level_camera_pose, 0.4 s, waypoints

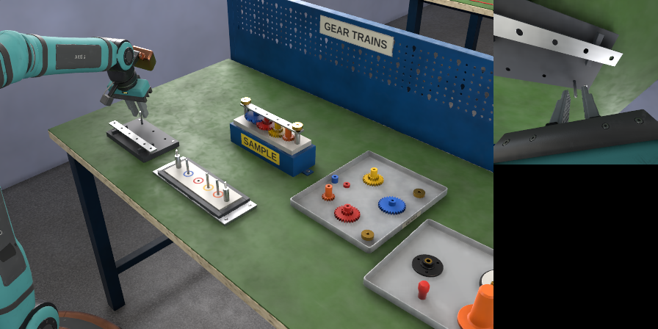R -350 778 1434, 11 95 31, -94 0 33, 22. Camera 834, -3 56 83, 100 5 0
R413694609511595531406500533022

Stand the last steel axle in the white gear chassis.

R413696609511595531406500533022
